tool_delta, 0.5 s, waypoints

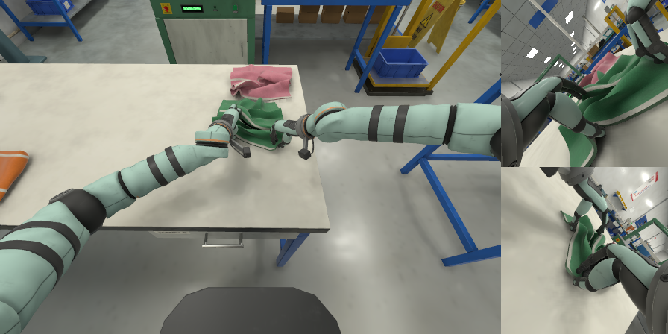R 83 492 419, -13 99 12, -73 -17 66, 7, tips 12 29 105, 18 48 106, 3 49 105. L -46 474 475, 9 87 49, -15 50 -85, 69, tips 13 2 105, 18 -80 105, 4 -80 106. Base. Head 0 46. Camera 1307, 0 83 56, 100 0 0

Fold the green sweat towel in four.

R500503503490500500493t501511500i500492499m500490500 L500500501500500500502t500502499i500500500m500500500 B500500500 E500499
